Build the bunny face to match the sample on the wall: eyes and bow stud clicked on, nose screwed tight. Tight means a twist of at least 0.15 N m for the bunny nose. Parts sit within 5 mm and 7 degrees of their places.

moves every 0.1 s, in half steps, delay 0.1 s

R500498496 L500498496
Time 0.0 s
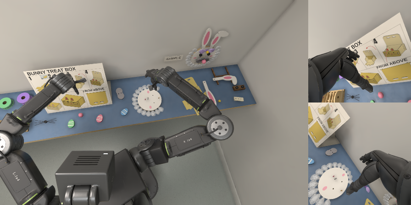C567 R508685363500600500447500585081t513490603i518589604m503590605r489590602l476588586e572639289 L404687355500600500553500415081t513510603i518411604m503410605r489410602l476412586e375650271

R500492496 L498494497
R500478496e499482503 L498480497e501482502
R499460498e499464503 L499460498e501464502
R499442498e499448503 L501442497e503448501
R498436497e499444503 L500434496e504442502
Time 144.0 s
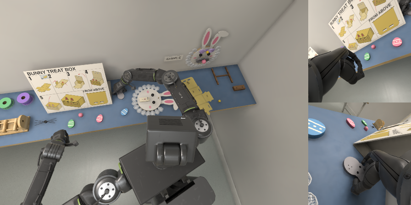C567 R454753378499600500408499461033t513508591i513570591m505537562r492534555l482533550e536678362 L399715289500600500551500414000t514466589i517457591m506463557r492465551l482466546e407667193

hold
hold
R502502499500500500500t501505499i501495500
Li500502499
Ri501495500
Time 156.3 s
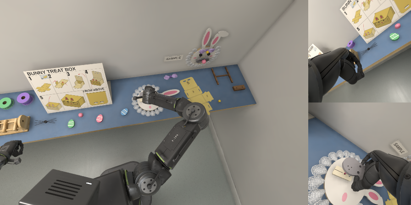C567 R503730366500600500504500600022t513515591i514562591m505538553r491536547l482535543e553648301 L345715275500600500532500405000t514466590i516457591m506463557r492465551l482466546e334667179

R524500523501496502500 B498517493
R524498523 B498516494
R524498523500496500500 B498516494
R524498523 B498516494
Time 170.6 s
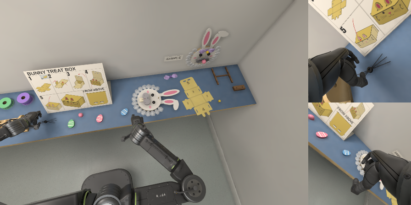C567 R488715310501600500478500597032t513509591i513569591m505537562r491534556l482532550e548669234 L339743322500600500515500401018t514482591i514439592m505464562r492466556l482467550e305666242

R499498498
hold
hold
hold
R498498497
hold
hold
R498498497
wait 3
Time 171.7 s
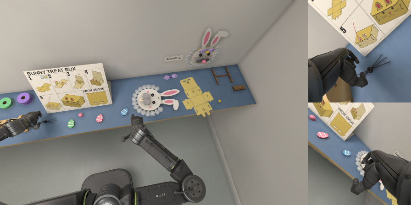C567 R487715310500600500477500597032t513509591i513569591m505537562r491534556l482532550e548669234 L339743322500600500515500401018t514482591i514439592m505464562r492466556l482467550e305666242

L504512500
L509524499502500499500
L512536500
L512540500
L509538499
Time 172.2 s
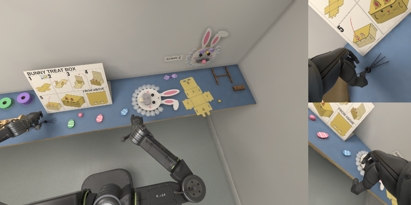C567 R487715309500600500477500597032t513509591i513569591m505537562r491534556l482532550e548669235 L340746322500600500515500401018t514482591i514439592m505464562r492466556l482467550e305668243

L506536499
L503530498
L501526497
L499516498
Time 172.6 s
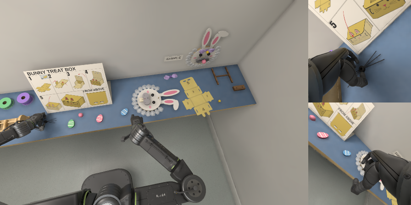C567 R487715310500600500477500597032t513509591i513569591m505537562r491534556l482532550e548669235 L341752322500600500515500401018t514482591i514439592m505464562r492466556l482467550e307671244

hold
hold
hold
hold
Lt500495500i500505500
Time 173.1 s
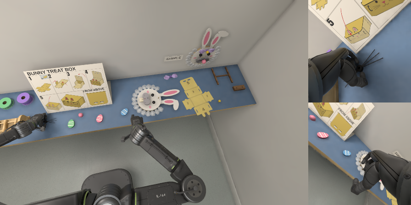C567 R487715309500600500477500597032t513509591i513569591m505537562r491534556l482532550e548669235 L341753322500600501515501401018t514482591i514440591m505464562r492466556l482467550e307672244

hold
hold
L498500497i501504501
Lt501498500i501504501
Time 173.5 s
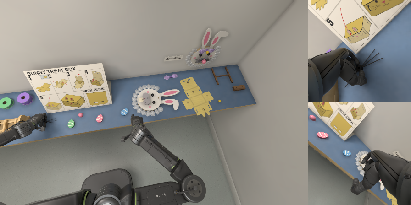C567 R487715309500600500477500597032t513509591i513569591m505537562r491534556l482532550e548669235 L341753322500600501515501401012t514478591i514444591m505464562r492466556l482467550e307673244

Li501505501
Lt500497500i500505500
Lt500497500i500505500
L501502497t500499500i499500500
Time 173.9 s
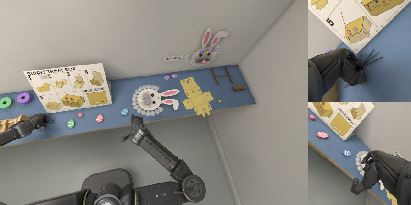C567 R487715310500600500477500597032t513509591i513569591m505537562r491534556l482532550e548669235 L341753322500600501515501401007t514476591i515449592m505464562r492466556l482467550e307672244

Lt500499499i500502499m500500499r500500499
Lt500496497i501505497m500500497r500500497l500500498
L499500498t501495497l501500498
Lt501494498i501506498m500500497
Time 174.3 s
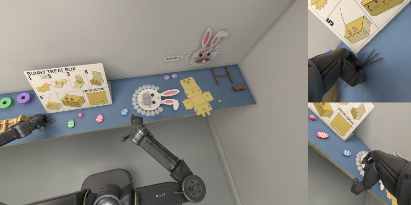C567 R487715309500600500477500597032t513509591i513569591m505537562r491534556l482532550e548669235 L341754322500600501515501401007t514475590i515449591m505464560r492466553l482467548e307673244

Lm500500497r500500498l501499498
Lt500496498r500500498
Lt500497498i501505498m500500497r500500498l500500498
Lr500500498l500500498
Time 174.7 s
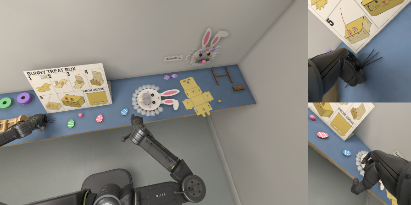C567 R487715310500600500477500597032t513509591i513569591m505537562r491534556l482532550e548669235 L341753322500600501515501401006t515475590i515449592m505464557r492466552l482466546e307672244

Lm500500498r500500498
Lm500499498
L501488497
L500468496500504500500
L504452491500512500500
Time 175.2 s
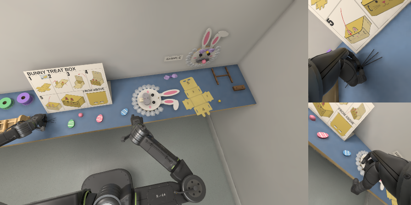C567 R487715310500600500477500597032t513509591i513569591m505537562r491534556l482532550e548669235 L341753322500600500515500401007t515475590i515449592m505463554r492466550l482466545e307672244

L507446484500526500500
L512452478500538500500
L515460474499546498500
L516468473499550498500t500496498r500499499l500499499
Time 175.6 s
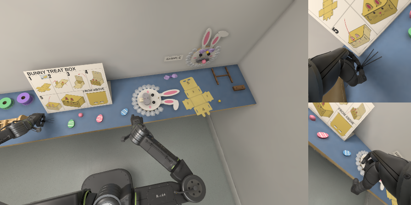C567 R487715309500600500477500597032t513509591i513569591m505537562r491534556l482532550e548669234 L342746321500600501505501400007t515475590i515449592m505463554r492466550l482466545e305668241

L515472472499552498500i501506497m500500499e490460487
Re500492504 L517474471500552500500t499495498i501507497r500499498e492464486
L515474472500552500500l500499499e492472486
Re499504503 L515476472500552500500r500499499e489486483
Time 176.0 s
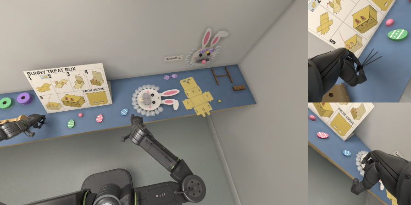C567 R487715310500600500477500597032t513509591i513569591m505537562r491534556l482532550e548668235 L345741317500600500477500403007t515475590i515449592m505463553r492465549l482466544e303662239

L517476471499552498500t500495498e487498480
Re499504503 L517476471499552498500e491500482
L517476471499554498500e492498484
L517476471502554499500
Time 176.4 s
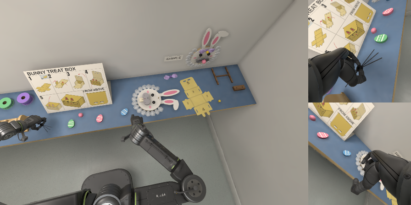C567 R487715310500600500477500597032t513509591i513569591m505537562r491534556l482532550e548668235 L347738313500600500452500412007t514475590i515449592m505463553r492464548l482465543e301661235

L517476471502554499500
L517476471500554500500
L519476470499554498500
L517476471499554498500
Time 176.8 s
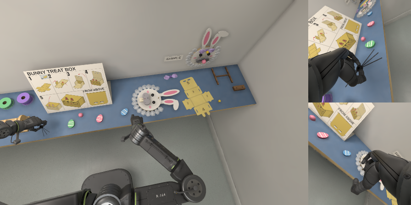C567 R487715309500600500477500597032t513509591i513569591m505537562r491534556l482532550e548668235 L350734308500600500426500432007t514475590i515449592m505463553r492464548l482465543e300662233

L517478471499554498500
L517478471500552500500
L517478471500552500500t501494498i502507496r499499499
L516478473500550500500
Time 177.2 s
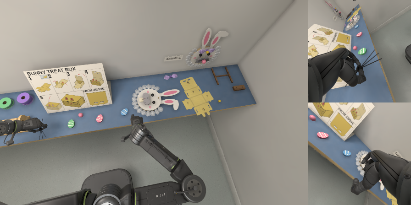C567 R487715310500600500477500597032t513509591i513569591m505537562r491534556l482532550e548668235 L353731304500600500410500456006t514475590i515450592m505463553r492464548l482465543e300664233

L514480477500544500500e507496515
L510484482499534498500
hold
L503494493
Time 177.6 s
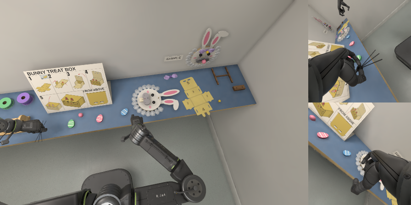C567 R487715310500600500477500597032t513509591i513569591m505537562r491534556l482532550e548668235 L355728300500600500403500477006t514474590i516450592m505463553r491464547l482465543e300663234

hold
hold
hold
B500499500
B501494500
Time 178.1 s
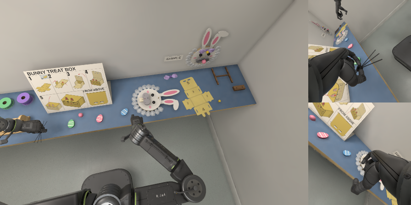C567 R487715309500600500477500597032t513509591i513569591m505537562r491534556l482532550e548668235 L356727300500600499402500480006t514474590i516450592m505463553r491464547l482465543e300663235

B502488500
B504481500
B505475499
B506469499
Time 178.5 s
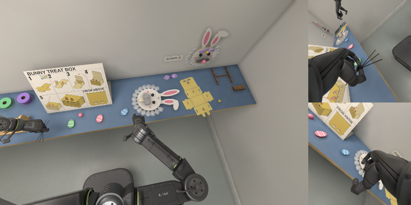C567 R492715312501600501477500597032t513509591i513569591m505537562r491534556l482532550e555668238 L360728302501600500402501479006t514474590i516450592m505463553r491464547l482465543e307663238

B507463499
B509458500
B509453499
B510448499
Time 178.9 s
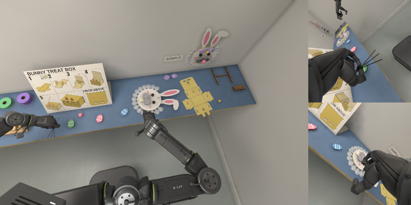C567 R505715317501600501478500597032t513509591i513569591m505537562r491534556l482532550e566668243 L373728308501600499402501480006t514474590i516450592m505463553r491464547l482465543e319663243

B511443499
B512440499
Lt502495499 B512437499
B513434499
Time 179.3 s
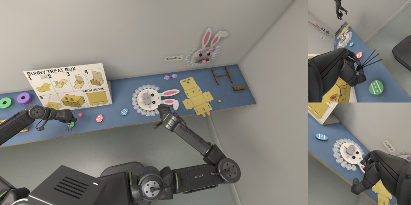C567 R527715327500600501478500598032t513509591i513569591m505537562r491534556l482532550e588668252 L396728318501600499402500480006t514474590i516450592m505463553r491464547l482465543e340663253

B513431499
B514430499
B514430499
B514429498
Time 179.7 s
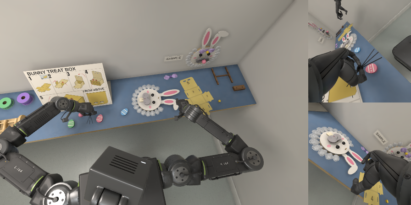C567 R558715340500600501478500598032t513509591i513569591m505537562r491534556l482532550e621668266 L426727332500600499402500480006t516475591i516450592m505463553r491464547l482465543e374663268

B513429498
B513430499
B513432499
B513434499
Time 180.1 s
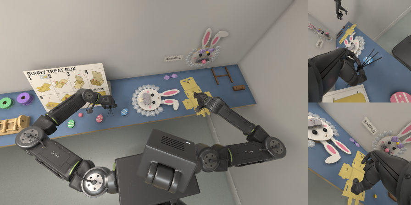C567 R583715350500600500479500598032t513509591i513569591m505537562r491534556l482532550e642668274 L451727342500600499402500481006t516475591i516450592m505463553r491464547l482465543e395663277

B513437499
B512440499
B511444499
B510448499
